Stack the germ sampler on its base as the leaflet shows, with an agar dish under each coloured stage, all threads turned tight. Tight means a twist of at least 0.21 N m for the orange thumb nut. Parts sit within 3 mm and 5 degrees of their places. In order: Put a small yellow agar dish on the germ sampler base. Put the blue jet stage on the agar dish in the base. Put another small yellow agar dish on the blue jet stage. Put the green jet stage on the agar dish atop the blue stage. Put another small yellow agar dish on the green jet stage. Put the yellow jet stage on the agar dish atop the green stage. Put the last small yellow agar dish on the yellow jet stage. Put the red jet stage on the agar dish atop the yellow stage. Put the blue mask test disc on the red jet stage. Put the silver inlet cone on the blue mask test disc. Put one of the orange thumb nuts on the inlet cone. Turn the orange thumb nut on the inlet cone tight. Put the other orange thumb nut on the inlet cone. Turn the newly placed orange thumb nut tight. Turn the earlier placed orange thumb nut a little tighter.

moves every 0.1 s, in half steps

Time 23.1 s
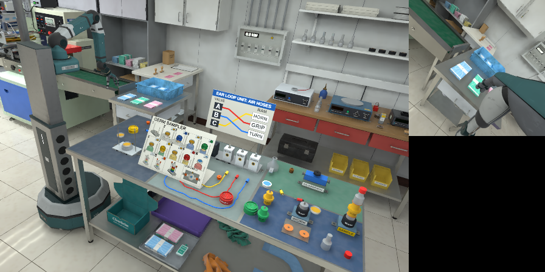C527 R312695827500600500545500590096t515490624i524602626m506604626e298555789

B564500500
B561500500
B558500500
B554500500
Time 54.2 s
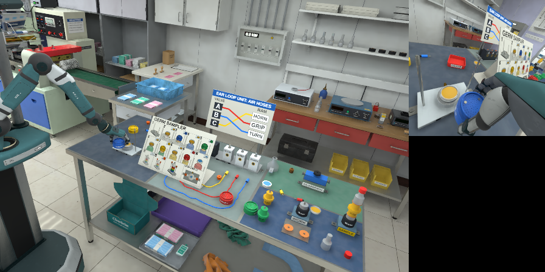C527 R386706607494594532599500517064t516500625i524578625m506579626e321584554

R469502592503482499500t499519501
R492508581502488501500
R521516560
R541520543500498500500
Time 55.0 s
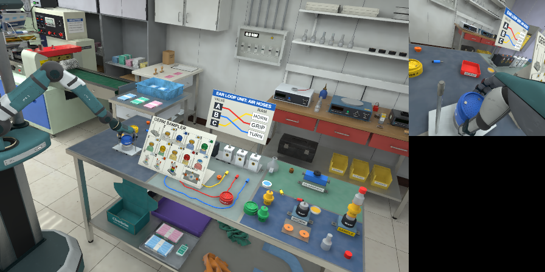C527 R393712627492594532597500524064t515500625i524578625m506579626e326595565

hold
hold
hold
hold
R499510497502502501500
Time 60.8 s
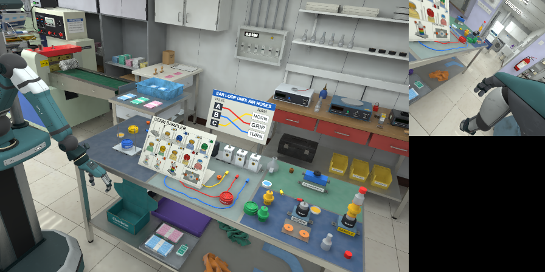C527 R394702493504600506593499463067t515506625i524588625m506588625e317576511

R442526401494516504500
R436526405494516504500
R438524415494514504500
R448518431495512504500
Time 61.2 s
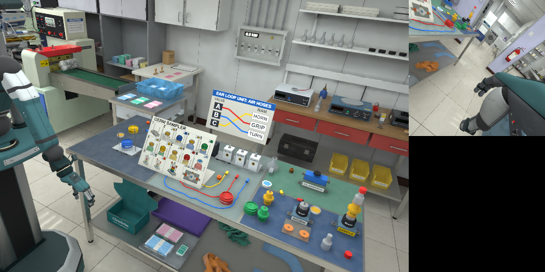C527 R382707475502600502588499452067t515506625i524588625m506588625e316578503

R462512451496508503500
R480506474
hold
hold
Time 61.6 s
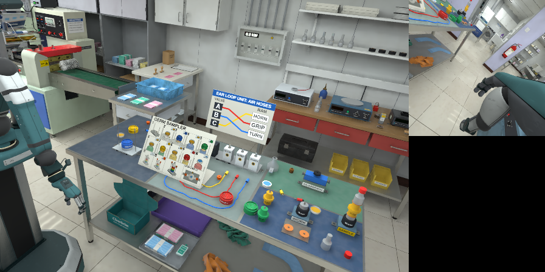C527 R377709469500600500586500449067t515506625i524588625m506588625e315578500

hold
hold
hold
B496500500
B488500499
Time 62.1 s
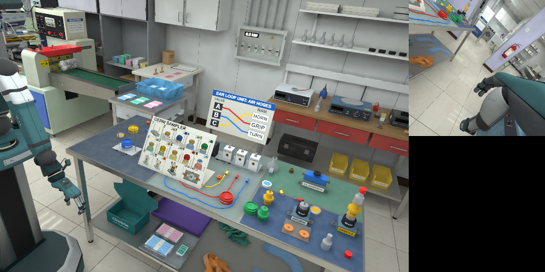C527 R377709468500600500586500449067t515506625i524588625m506588625e315578501

B478500498
R496498503500500500500 B468500498
R497498501 B458500498
B450500497
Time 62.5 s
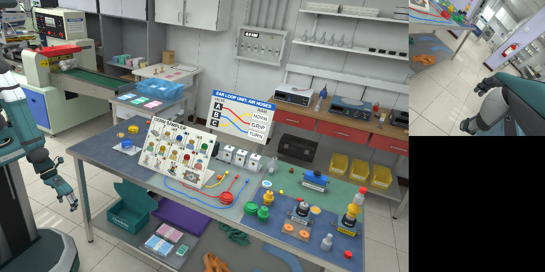C527 R365709473500600500586500449067t515506625i524588625m506588625e303578505

B444500496
B439500495
B433500495
B430500495
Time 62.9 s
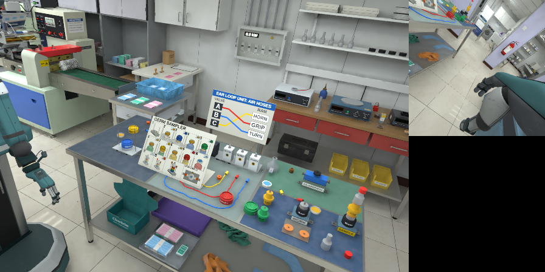C527 R342709482500600500585500448067t515506625i524588625m506588625e280578515

B428500495
B427501494
B428501494
B431500496
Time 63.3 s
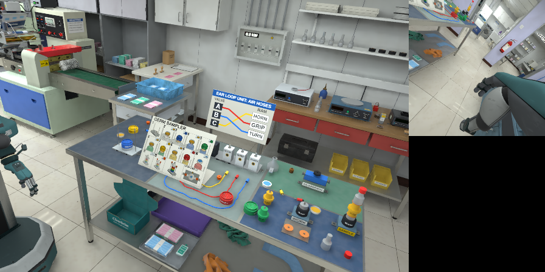C527 R313709492500600500584500446067t515506625i524588625m506588625e252578527

B434500498
B439500496
B446500496
B453500497
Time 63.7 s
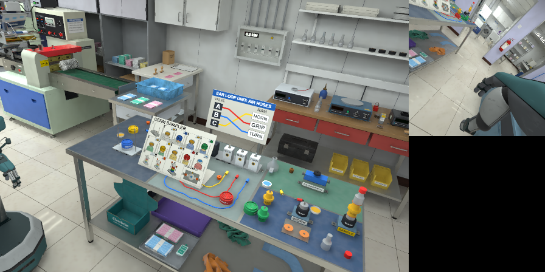C527 R289708503500600500584500446067t515506625i524588625m506588625e229578537

B461500497
B470500497
B480500498
B490500499
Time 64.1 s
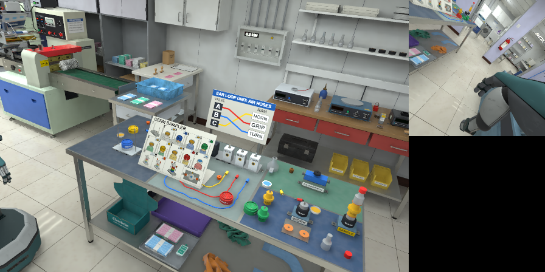C527 R277708508500600500583500445067t515506625i524588625m506588625e217578543

hold
hold
hold
hold
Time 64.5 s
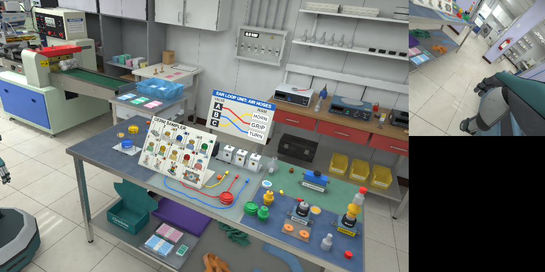C527 R277709508500600500583500445067t515506625i524588625m506588625e216578543

hold
hold
hold
B500500505
B500500512
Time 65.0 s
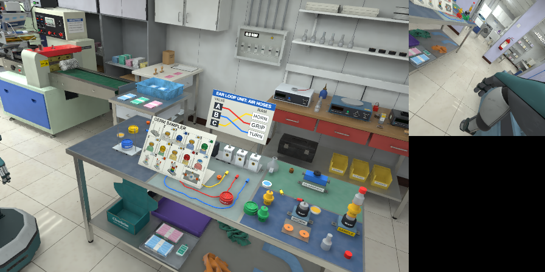C527 R277709508500600500584500445067t515506625i524588625m506588625e216578543

B500500521
B500500528
B500500536
R501500503 B500500543
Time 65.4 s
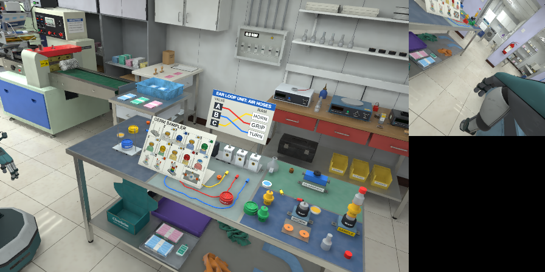C527 R282709517500600500588500452067t515506625i524588625m506588625e219578547

B500500550
B500500556
B500500562
B500500567
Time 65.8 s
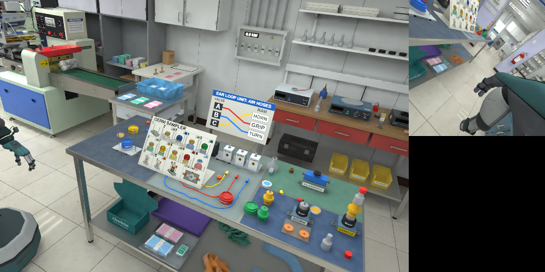C527 R290709537500600500594500466067t515506625i524588625m506588625e223578557

B500500572
B500500576
B500500580
B500500583
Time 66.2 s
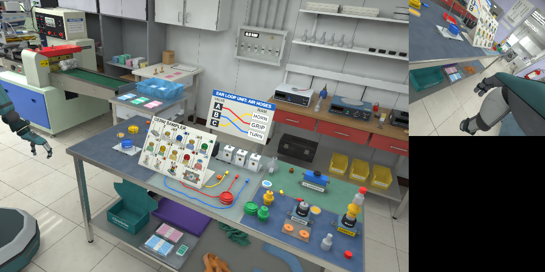C527 R295709565500600500599500487067t515506625i524588625m506588625e225578570

B500500586
B500500587
R499500502 B500500588
B500500588
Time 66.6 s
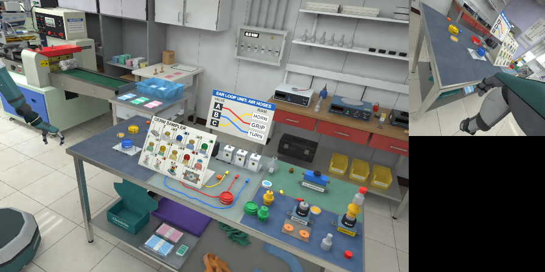C527 R294709598500600500599500512067t515506625i524588625m506588625e225578586

B500500587
B500500586
B500500584
B500500581
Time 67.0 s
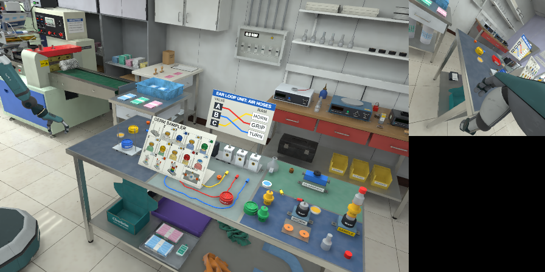C527 R284709630500600500593500536067t515506625i524588625m506588625e221578601

B500500578
B500500574
B500500569
B500500563
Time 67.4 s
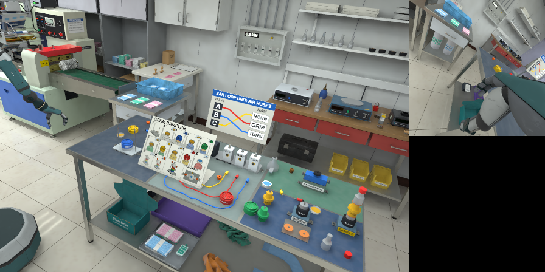C527 R270709655500600500583500556067t515506625i524588625m506588625e214578612

B500500558
R502500501 B500500552
B500500545
R501500498 B500500537
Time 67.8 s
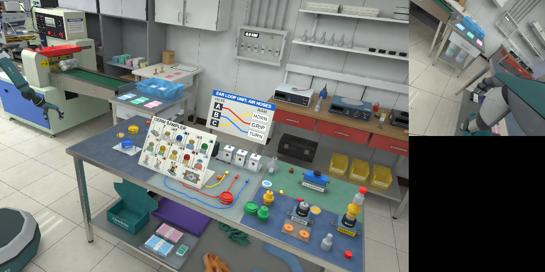C527 R257709670500600500574500568067t515506625i524588625m506588625e208578620

B500500530
B500500523
B500500515
R503500499 B500500507
